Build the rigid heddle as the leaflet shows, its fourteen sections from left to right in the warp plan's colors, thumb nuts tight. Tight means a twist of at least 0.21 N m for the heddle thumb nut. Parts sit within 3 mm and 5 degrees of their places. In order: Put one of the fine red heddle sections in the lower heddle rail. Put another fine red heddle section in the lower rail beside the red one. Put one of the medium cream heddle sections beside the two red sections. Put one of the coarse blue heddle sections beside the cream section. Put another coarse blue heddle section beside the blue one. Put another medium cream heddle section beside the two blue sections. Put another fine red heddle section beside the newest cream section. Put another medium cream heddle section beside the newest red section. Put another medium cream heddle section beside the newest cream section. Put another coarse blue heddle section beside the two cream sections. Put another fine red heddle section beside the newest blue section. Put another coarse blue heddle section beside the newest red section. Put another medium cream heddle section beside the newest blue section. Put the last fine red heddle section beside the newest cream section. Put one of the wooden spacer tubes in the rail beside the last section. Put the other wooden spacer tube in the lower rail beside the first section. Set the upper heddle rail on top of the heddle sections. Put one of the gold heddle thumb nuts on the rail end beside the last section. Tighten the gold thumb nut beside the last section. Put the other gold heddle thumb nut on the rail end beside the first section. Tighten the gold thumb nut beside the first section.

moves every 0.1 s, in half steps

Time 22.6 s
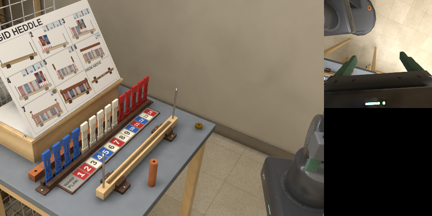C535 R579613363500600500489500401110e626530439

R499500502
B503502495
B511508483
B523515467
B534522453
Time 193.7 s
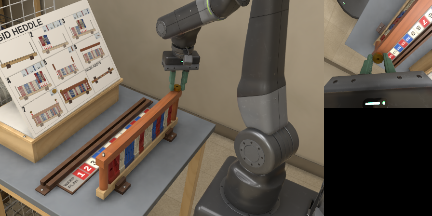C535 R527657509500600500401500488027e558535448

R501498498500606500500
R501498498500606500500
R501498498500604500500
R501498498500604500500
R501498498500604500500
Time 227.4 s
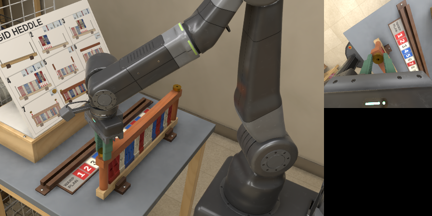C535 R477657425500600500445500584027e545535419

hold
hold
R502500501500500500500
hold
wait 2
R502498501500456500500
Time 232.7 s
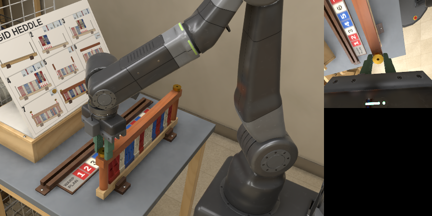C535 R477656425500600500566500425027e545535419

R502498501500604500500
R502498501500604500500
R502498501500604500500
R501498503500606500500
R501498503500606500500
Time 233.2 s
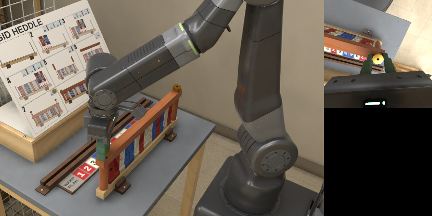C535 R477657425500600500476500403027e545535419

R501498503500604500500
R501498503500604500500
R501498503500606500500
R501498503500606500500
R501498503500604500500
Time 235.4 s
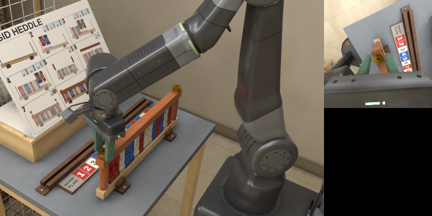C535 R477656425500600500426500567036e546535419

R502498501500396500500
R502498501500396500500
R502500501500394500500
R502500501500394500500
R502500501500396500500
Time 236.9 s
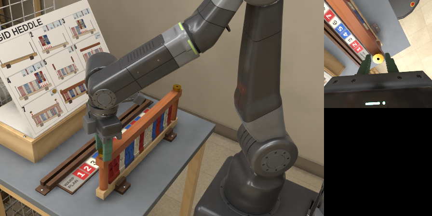C535 R477656425500600500557500418036e545535419

R502498501500394500500
R502498501500396500500
R502500501500396500500
R502500501500396500500
R502498501500396500500
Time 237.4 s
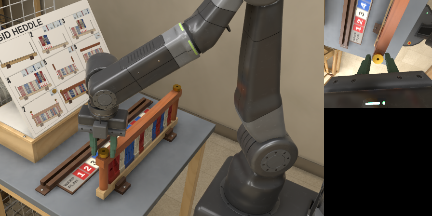C535 R477656425500600500600500501036e545535419

R502498501500394500500
R502500501500394500500
R502500501500396500500
R502500501500396500500
R502498501500402500464
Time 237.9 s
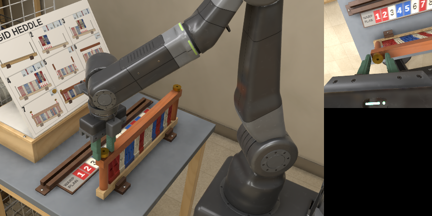C535 R477656425500600500555500583036e545535419

R502498501500432500500
R500498500499468502500
R502500501499490502500
R502500501
hold
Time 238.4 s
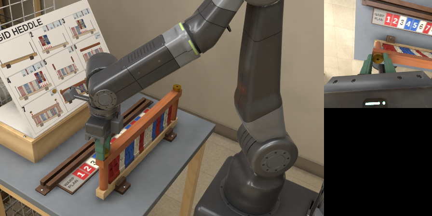C535 R477656425499600500526500597027e546535419

hold
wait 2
R504500502500546500500
R504500502500592500500
R504500502498610499500
R502500501498610499500
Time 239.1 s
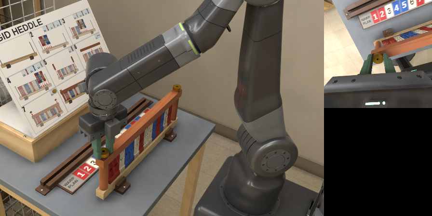C535 R477656425500600500571500570027e546535419

R502500501500612500500
R502500501500612500500
R502500501500612500500
R502500501500610500500
R502500501500610500500
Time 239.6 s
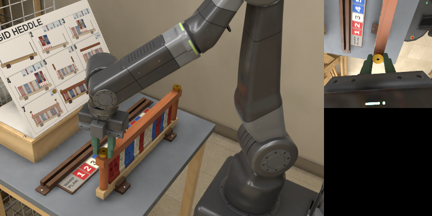C535 R477656425500600500597500475027e546535419

R502500501500612500500
R502500501500612500500
R502500501500612500500
R502498501500612500500
R502498501500612500500
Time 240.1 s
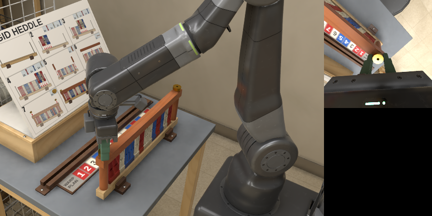C535 R478656425500600500518500402027e546535419

R501498503500610500500
R501498503500610500500
R501498503500612500500
R501498503500612500500
R501498503500612500500
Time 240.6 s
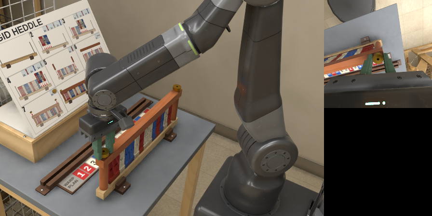C535 R477656425500600500425500434027e545535419

R501498503500612500500
R501498503500612500500
R501498503500612500500
R502498501502612501500
R502498501502612501500
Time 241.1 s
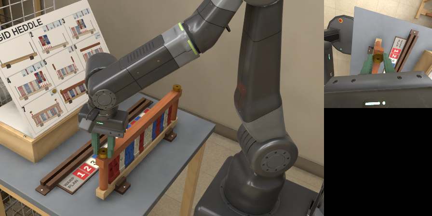C535 R477656425500600500402500520025e545535419

R502498501500612500500
R502498501499606502500
R500498500499570502500
hold
R502500501500506500500
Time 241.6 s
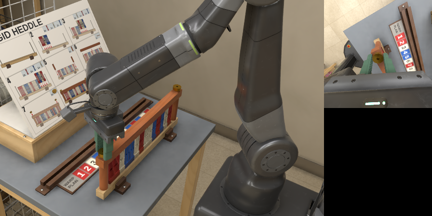C535 R477656425500600500439500579027e546535419

hold
hold
R502500501500500500517
hold
hold
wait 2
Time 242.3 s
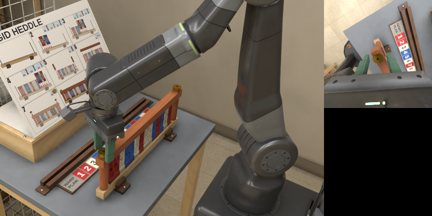C535 R477656425500600500439500579044e546535419

hold
R502494501
R502478501
R504458500
R516436495
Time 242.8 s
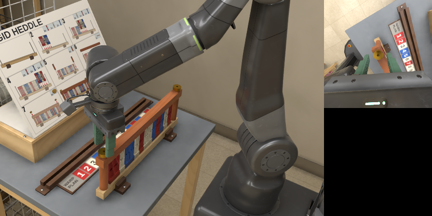C535 R478650425500600500439500579044e549534420

R530418490
R545412487
R550418485
R543436486
R530458490
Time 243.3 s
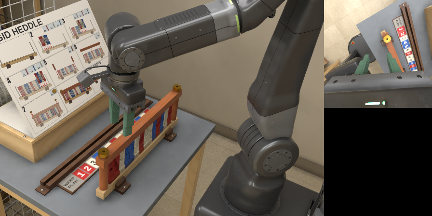C535 R489630421499600500439500579044e570530422

R513480496
hold
R500500500
hold
hold
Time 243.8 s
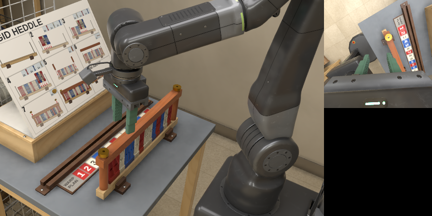C535 R489629421500600500439500579044e573530423

hold
hold
hold
hold
hold
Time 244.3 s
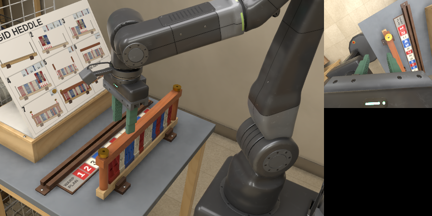C535 R490629421500600500439500579044e573530423

done
